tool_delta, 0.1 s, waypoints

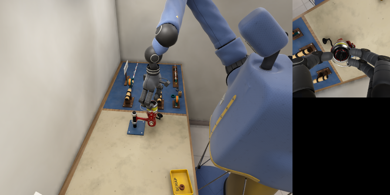R 33 583 707, 1 100 0, -54 0 -84, 40, tips 0 -33 159, 15 30 161, -15 30 161. Camera 781, 0 61 79, 100 0 0

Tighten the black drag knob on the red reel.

R500500499500500453501t500501499i500502500m500502500
